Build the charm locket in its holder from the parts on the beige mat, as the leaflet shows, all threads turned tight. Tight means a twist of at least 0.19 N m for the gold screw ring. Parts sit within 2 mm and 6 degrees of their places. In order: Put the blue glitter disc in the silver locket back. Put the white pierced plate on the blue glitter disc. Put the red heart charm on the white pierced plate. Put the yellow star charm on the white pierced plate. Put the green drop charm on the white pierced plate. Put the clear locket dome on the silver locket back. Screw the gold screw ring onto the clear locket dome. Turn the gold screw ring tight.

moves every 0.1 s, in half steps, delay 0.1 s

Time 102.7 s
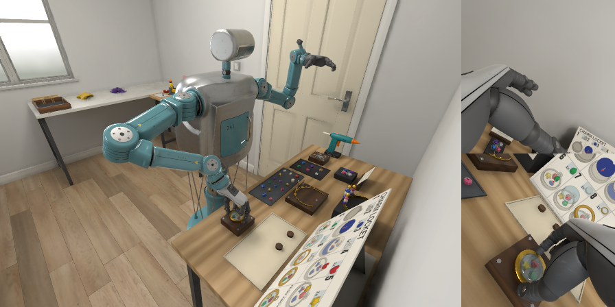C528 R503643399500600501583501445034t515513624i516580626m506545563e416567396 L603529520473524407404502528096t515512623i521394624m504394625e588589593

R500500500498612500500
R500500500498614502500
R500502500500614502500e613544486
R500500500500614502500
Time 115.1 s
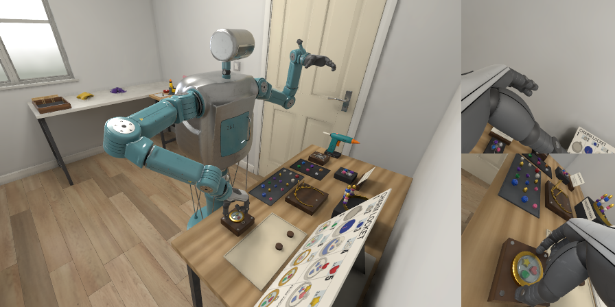C528 R503641399499600500590501543041t515508624i516585626m506543574e419561394 L603529520473524407404502528096t515512623i521394624m504394625e588588593

R502500502502398498500
R502500502502390500500
R502500502500386500500
R500500502498386500500
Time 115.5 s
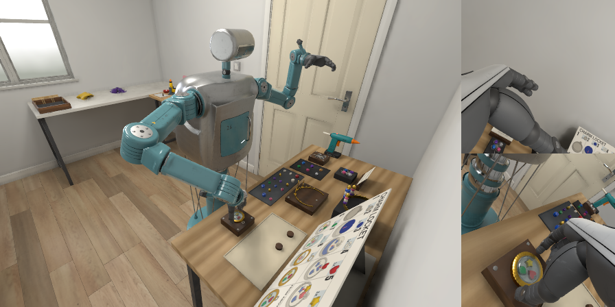C528 R503641399500600501539499592041t515508624i516585626m506543574e432563389 L603529520473524407404502528096t515512623i521394624m504394625e588589593

R498502500498404500500e583502490
R498506500500446500500
R498510500
R498512500
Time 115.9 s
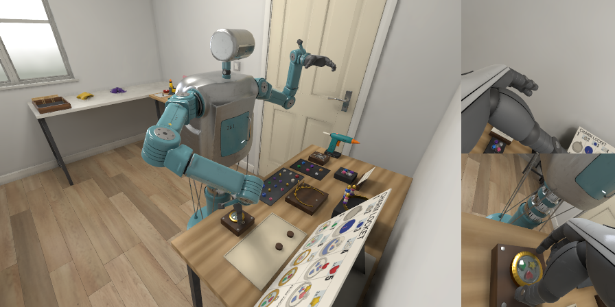C528 R503641399501600501485499599041t515508624i516585626m506543574e448564387 L603529520473524407404502528096t515512623i521394624m504394625e588589593

R500510498498500500500
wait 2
Ri499500500
hold
Rt500501500
Rt500504500i500496500
R500500500500500502500
Rt500504500
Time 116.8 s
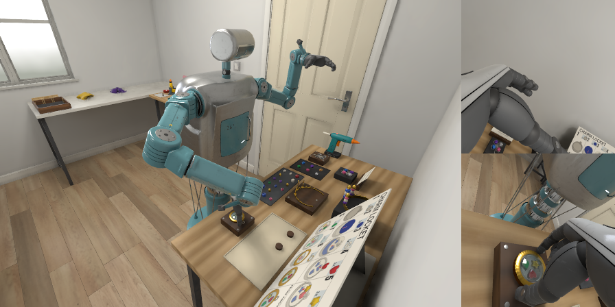C528 R503643399500600500485500599041t515509624i515585626m506543574e448565387 L603529520473524407404502528096t515512623i521394624m504394625e588589593

Rt500504500i500496500
R500502502t500499500i500496500
R500506502t500501500i500499500
R500508500498510500500t501510499i501491499m500500498
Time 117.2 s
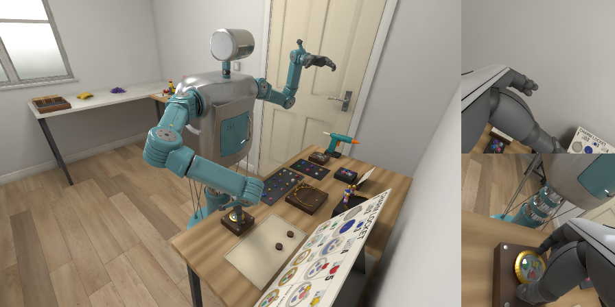C528 R503643399499600500485499599037t515511625i515581626m506543574e449565387 L603529520473524407404502528096t515512623i521394624m504394625e588589593

R500510498498522500500t501520498i501483498m500500497
R500510498500540500500t502523496i502479496m500500497
R502510500500556498500t503522497m500500497
R500510500498566498500t505524496i501477496m500500497
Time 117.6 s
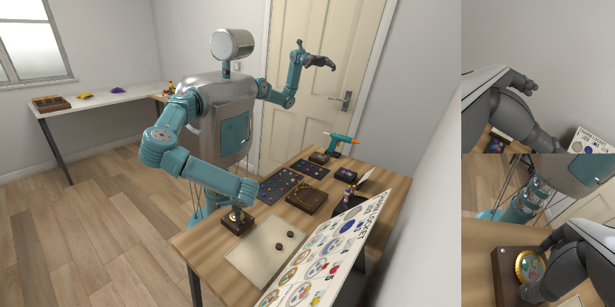C528 R503643399499600501505499600033t512513624i516579625m506543571e446565387 L603529520473524407404502528096t515512623i521394624m504394625e588589593

R498510500498570500500t507524496m500500497
R500510498500570500500m500500497
R500510498500570500500
R498510498498570500500t506524496m500500497
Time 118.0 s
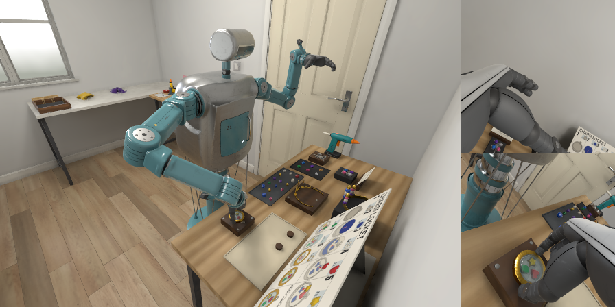C528 R503643399500600500550500587033t513513624i516579625m506543568e434565389 L603529520473524407404502528096t515512623i521394624m504394625e588589593

R498508498498570500500
R500510498498570500500i501479496m500500497
R500510498498568500500
R500508498498558500500
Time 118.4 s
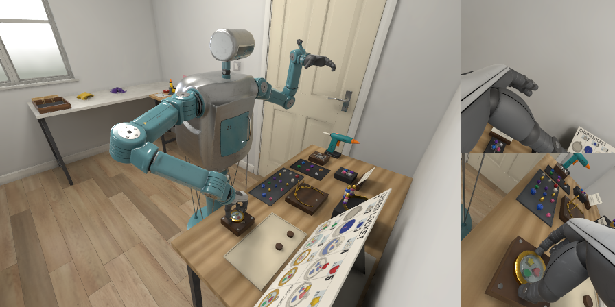C528 R503643400500600500584500554033t512513624i516578625m506544565e423564392 L603529520473524407404502528096t515512623i521394624m504394625e588589593

R500508496500546500500t508523497i500480497m500501499
R500508496500530500500
Rt511522497i500481497m500501499
Rt512522497i501482497
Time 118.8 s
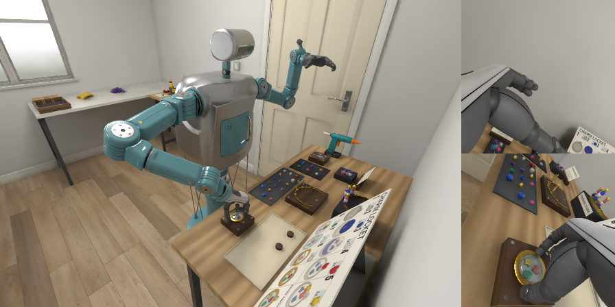C528 R503643399501600500595499531034t510513624i516578625m506544563e417564395 L603529520473524407404502528096t515512623i521394624m504394625e588589593

Rt512521497i501483497
Rt511520497i500484497
R496508502500510502500t512519498i500485498
R496508502500528502500
R496510502500544502500
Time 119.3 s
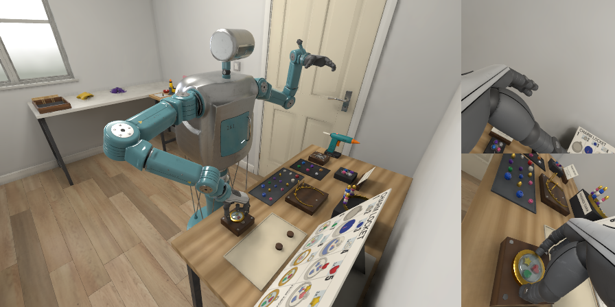C528 R504643399500600500596500528034t512513624i515578625m506545563e417564395 L603529520473524407404502528096t515512623i521394624m504394625e588589593

R496510502500550502500t511521497i501483497
R498510498500548502500t507524496i500482497
R497510494500540502500t504524496i500481497
R497508492498530502500t502522496i500482497
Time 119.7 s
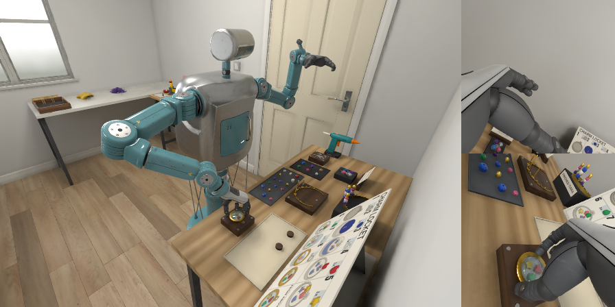C528 R503643400500600500600500499033t519513624i516578625m506545563e414564396 L603529521473524407404502528096t515512623i521394624m504394625e588589593

Rt501520497i500483498
Rt502519497i500484498
Rt503518498i500485498
Ri500486498
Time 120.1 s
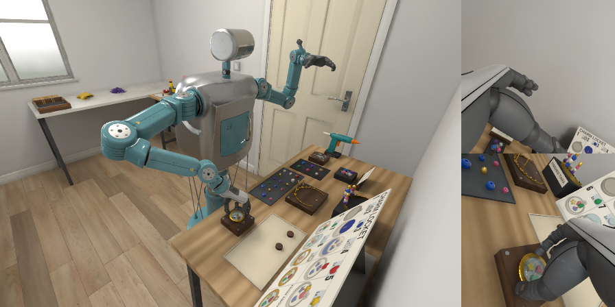C528 R504643401500600500599500488033t518513624i516578625m506545563e414565397 L603529521473524407404502528096t515512623i521394624m504394625e588589593

Rt502515498i500488498
R497506488t501506500i500495500
R497504488500504502500t499500500i499500500
R497502490t500499500i499501500
R497500494t499499500i499501500
R498496496t500498500i500501500
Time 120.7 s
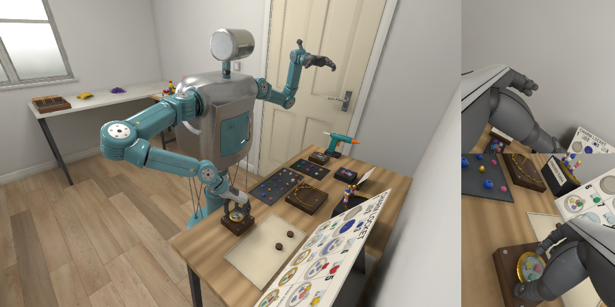C528 R503643400500600500599500487036t518511625i516580625m506545563e414565397 L603529520473524407404502528096t515512623i521394624m504394625e588589593

R500492496t500496500i500504500m500500501
R500486498t498495500i499506500m500499505
R500482500t498497500m500500506
R500486500m500500506
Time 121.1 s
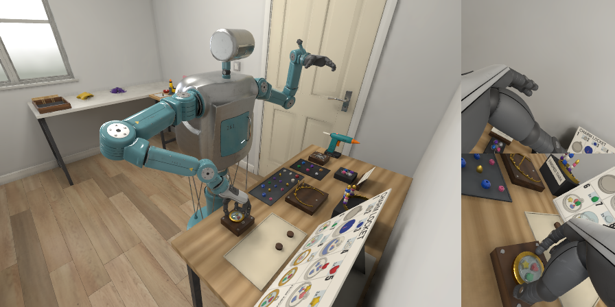C528 R503641399499600500599501486041t518508625i516584626m506544564e413564397 L603529520473524407404502528096t515512623i521394624m504394625e588589593

Rt499500500m500500506
Rt499500500m500499505
hold
Rm500500502
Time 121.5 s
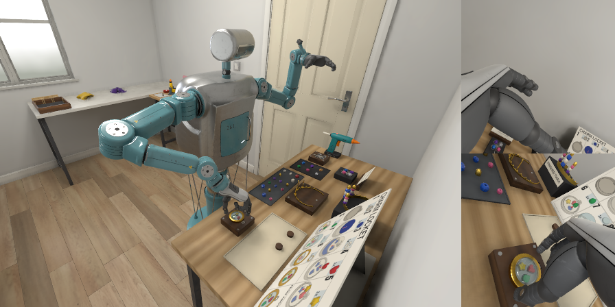C528 R503639399499600500599501486044t516507625i515587626m506544572e412564397 L603529520473524407404502528096t515512623i521394624m504394625e588589593

R500498500500508500500t500494500i500506500
R498494500500524500500t500493500i500507500
R498490498500542498500
R495486495500562498500
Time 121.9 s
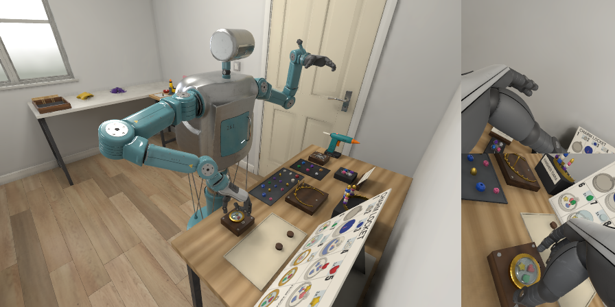C528 R503639399499600500598501479050t515502625i515592626m506544574e412564398 L603529520473524407404502528096t515512623i521394624m504394625e588589593

R493482489502576498500
R488480481505584495500
R481480476510584487500
R472482469517578476500
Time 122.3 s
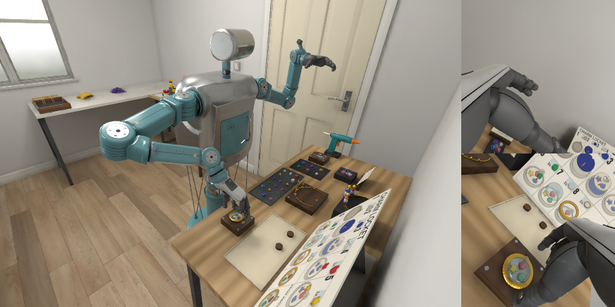C528 R501635397501600501576500435054t515500625i515594626m506544574e413565397 L603529520473524407404502528096t515512623i521394624m504394625e588589593

R465482460523568461500
R456484451527554444500
R451486446526536432500
R449488444524518429500e419478580 Le500498500
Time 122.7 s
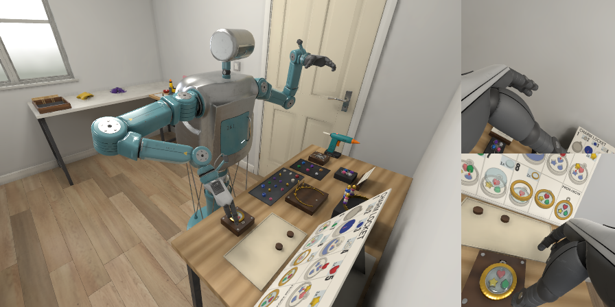C528 R496632389530595510535499406054t515500625i515594626m506544574e403562404 L603529520473524407404502528096t515512623i521394624m504394625e588589593

R449492446520506433500
R456492451517500443500
R461496460515498458500
R472496469509498473500
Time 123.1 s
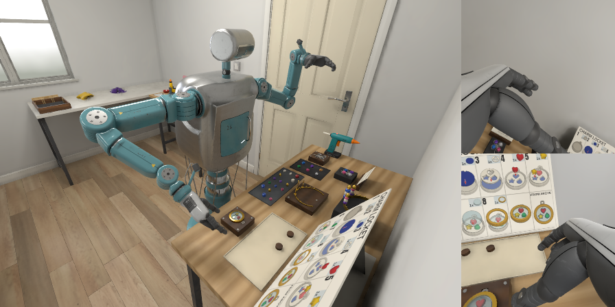C528 R487629378570569519527499404054t515500625i515594626m506544574e389561418 L603529520473524407404502528096t515512623i521394624m504394625e588589593

R479496476504498483500
R488496485
hold
hold
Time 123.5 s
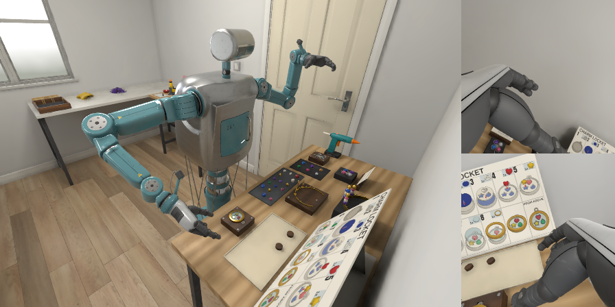C528 R483627373579557523528500404054t515500625i515594626m506544574e387567423 L603529520473524407404502528096t515512623i521394624m504394625e588589593

hold
hold
hold
hold
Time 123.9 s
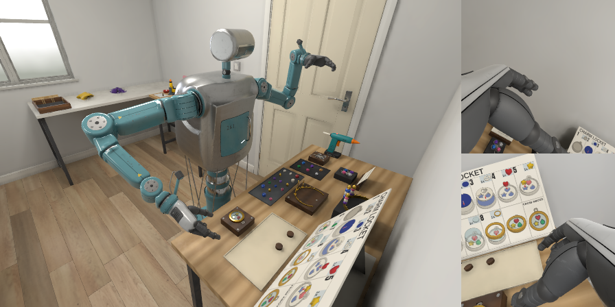C528 R483627373579557523528500404054t515500625i515594626m506544574e387567423 L603529520473524407404502528096t515512623i521394624m504394625e588589593

hold
hold
hold
hold
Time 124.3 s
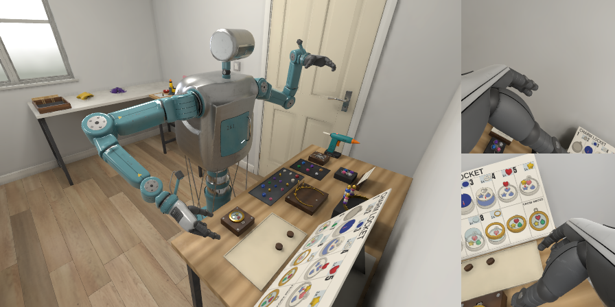C528 R483627373579558523528500404054t515500625i515594626m506544574e387567423 L603529520473524407404502528096t515512623i521394624m504394625e588589593

done
